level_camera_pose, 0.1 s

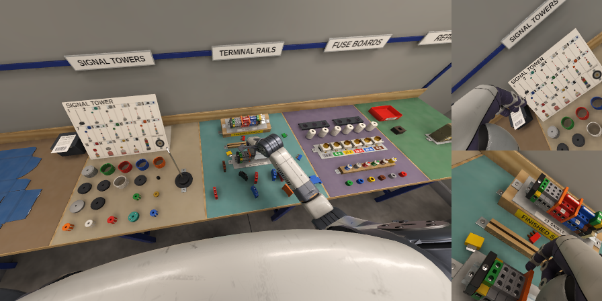R 121 638 440, -7 100 -1, -15 0 99, 40, tips 14 9 124, 14 84 126, 6 44 66, -10 41 59, -22 41 53. L -549 181 177, 0 100 0, 15 0 -99, 96, tips 15 12 123, 21 -106 124, 4 -106 125, -13 -107 122, -28 -104 102. Base. Head -9 54. Camera 702, 0 81 58, 100 0 0
R530659360493600499485500599040t500500500i500500500m500500500r500500500l500500500 L363545294500600500515500401096t500500500i500500500m500500500r500500500l500500500 B500500500 E500500

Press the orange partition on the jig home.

Rt501500500i500501500m500500506r500499505l500499503 E501500
